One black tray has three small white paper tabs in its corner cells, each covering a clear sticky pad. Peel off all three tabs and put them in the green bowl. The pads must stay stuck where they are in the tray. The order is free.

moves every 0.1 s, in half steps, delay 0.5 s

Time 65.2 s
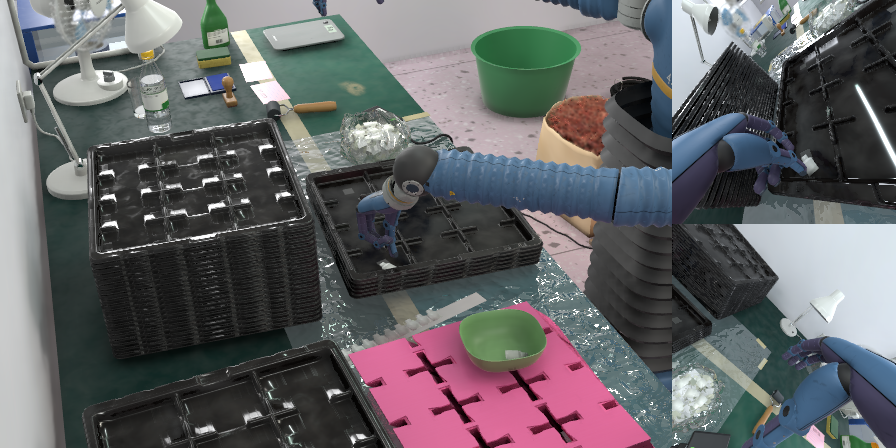C534 R493708770500600500404500471116t515473639i523611642m506611642r489612637e564719871 L504772614502600499575498434000t523467644i523428642m505476601r492479590e638720566

hold
hold
hold
L502506499e493500505
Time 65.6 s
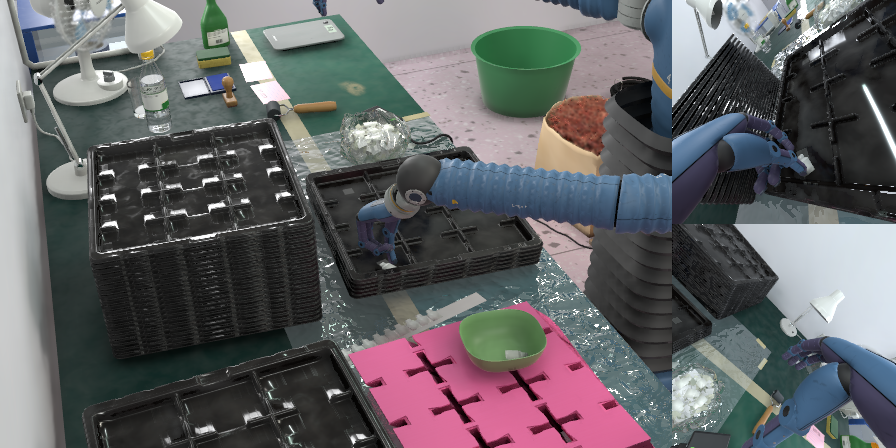C534 R493708770500600500404500471116t515473639i523611642m506611642r489612637e564719871 L504775614501600499575499434000t523467644i523428642m505476601r492479590e638721566

L502514499500498500500
L502514499
L504512500
L502504499
L502500499
hold
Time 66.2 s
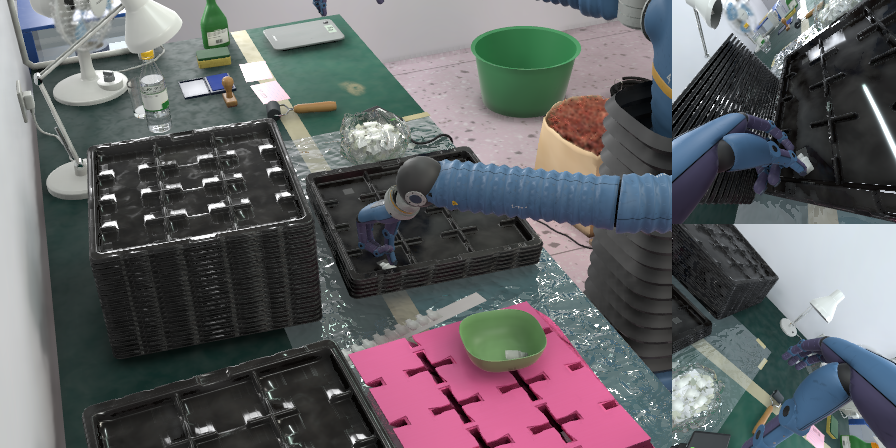C534 R493708770500600500404500471116t515473639i523611642m506611642r489612637e564719871 L504776614501600499576499435000t523467644i523428642m505476601r492479590e638720566

hold
Li499500500
Lt500501500
hold
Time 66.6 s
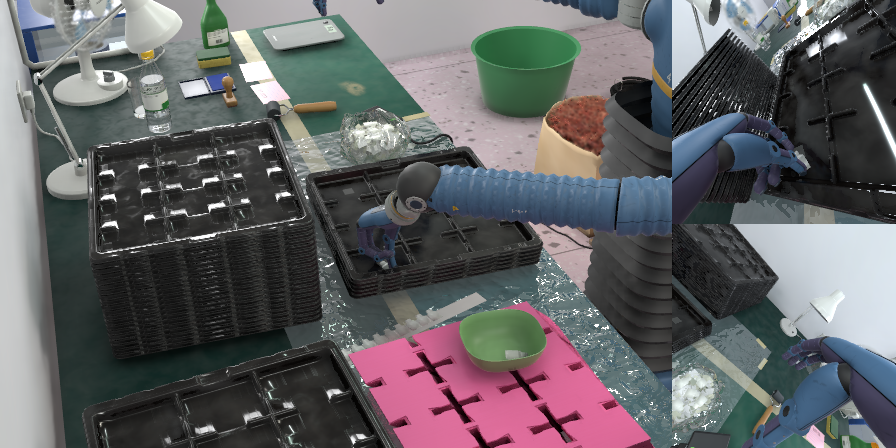C534 R493708770500600500404500471116t515473639i523611642m506611642r489612637e564719871 L504778614501600499576499435000t524467644i523428642m505476601r492479590e638721566

hold
Li501500501
L502498499497500499500
Lt501501500i502500501
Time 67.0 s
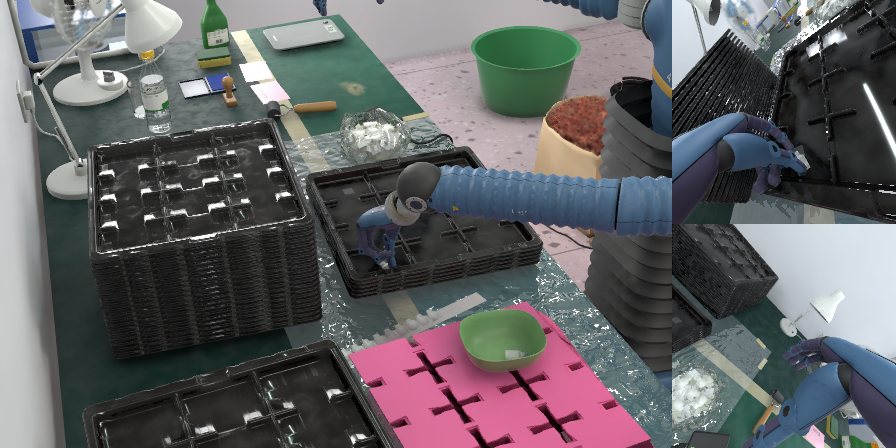C534 R493708770500600500404500471116t515473639i523611642m506611642r489612637e564719871 L504778614501600500576499435000t523467644i522428642m505476601r492479590e638721566

L503500501
L503500501t500499500i501501500
Lt499500500i500500499
Li499499499
Li498499499
